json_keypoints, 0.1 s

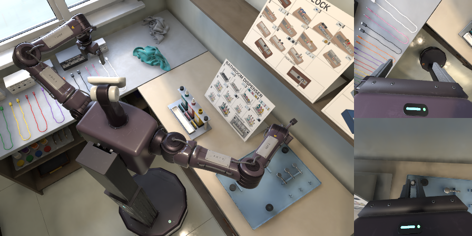R 516 -641 932, 53 -22 -82, -40 -92 0, 13. L 398 442 1180, 0 0 -100, 0 -100 0, 110. Base. Camera -271 -475 2190, 44 28 -86, 44 -89 -6
{"right": {"points": [452.9, -614.6, 1030.9, 522.4, -626.5, 932.5, 509.5, -656.4, 932.3]}, "left": {"points": [398.7, 441.8, 1300.1, 398.5, 376.7, 1180.2, 398.4, 506.7, 1180.1]}, "base": [0.0, 0.0, 0.000]}

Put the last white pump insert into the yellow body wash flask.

{"right": {"points": [452.7, -613.9, 1038.5, 519.8, -631.5, 940.1, 511.9, -649.9, 940.0]}, "base": [0.0, -0.1, 0.000]}
